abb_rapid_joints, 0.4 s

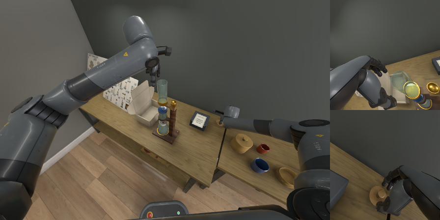R joints 54 64 -95 70 40 -36 99, 639 -480 822, 0 1 -100, 77 -64 -1, 41, tips 17 18 123, 26 75 124, 6 75 125, -13 40 66. L joints 73 40 -47 106 54 -94 60, 608 11 1221, -1 -1 -100, -99 15 1, 68, tips 17 -4 124, 27 -88 125, 6 -89 125, -13 -40 66. Torso joints 739. Base. Head -4 46. Camera 130 -8 1495, 70 -4 -72, -6 -100 0
T_ROB_R: MoveAbsJ [53.5,63.9,-95.3,70.1,39.6,-36.3,99.5], vmax, fine, tool0;
T_ROB_R: g_MoveTo 41.1;
T_ROB_R: Set_thumb [16.9,17.6,123.3];
T_ROB_R: Set_index [26.1,75.4,124.3];
T_ROB_R: Set_middle [5.6,75.1,124.7];
T_ROB_R: Set_ring [-13.1,40.0,66.5];
T_ROB_L: MoveAbsJ [72.7,40.3,-47.4,105.6,54.0,-94.0,60.3], vmax, fine, tool0;
T_ROB_L: g_MoveTo 67.8;
T_ROB_L: Set_thumb [16.7,-4.4,123.7];
T_ROB_L: Set_index [27.4,-88.4,124.8];
T_ROB_L: Set_middle [5.6,-89.0,124.6];
T_ROB_L: Set_ring [-13.1,-39.8,66.3];
Set_torso [738.6];
Set_base [0.0,0.0,0.0];
Set_head [-3.6,45.9];

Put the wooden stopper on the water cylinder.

T_ROB_R: MoveAbsJ [52.4,62.4,-95.1,68.1,38.6,-35.4,100.3], vmax, fine, tool0;
T_ROB_R: g_MoveTo 33.8;
T_ROB_R: Set_thumb [17.4,24.1,122.3];
T_ROB_R: Set_index [26.0,72.1,124.7];
T_ROB_R: Set_middle [5.6,71.1,123.7];
T_ROB_R: Set_ring [-13.2,40.6,66.3];
T_ROB_L: MoveAbsJ [58.8,50.7,-46.0,115.4,50.0,-86.7,58.0], vmax, fine, tool0;
T_ROB_L: Set_thumb [16.8,-4.5,123.7];
T_ROB_L: Set_index [27.4,-88.6,124.8];
T_ROB_L: Set_middle [5.6,-88.7,124.6];
T_ROB_L: Set_ring [-13.3,-39.8,66.4];
